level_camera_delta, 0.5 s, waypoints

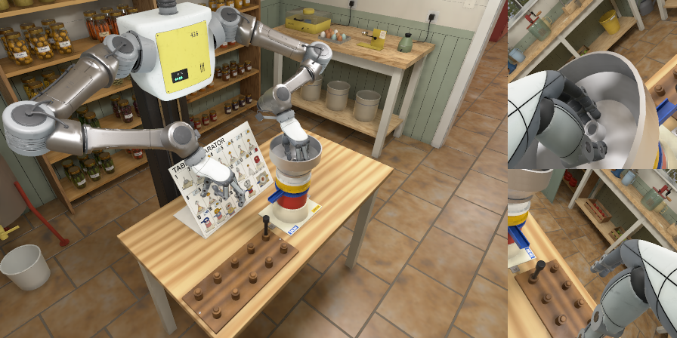R -103 691 727, 0 100 0, 95 0 -32, 104, tips 9 -9 133, 25 109 136, 7 112 135, -11 43 72. L 135 720 940, 4 100 -1, -60 3 80, 32, tips 15 -26 134, 25 -75 135, 6 -75 135, -11 -44 71. Base. Camera 971, -1 63 78, 100 1 0

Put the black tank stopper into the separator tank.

R559559528500504500473t502512501i501487500m500479500r501500501 L514427516501506501501t500500500i500499500m500500500r500500500 B500500500
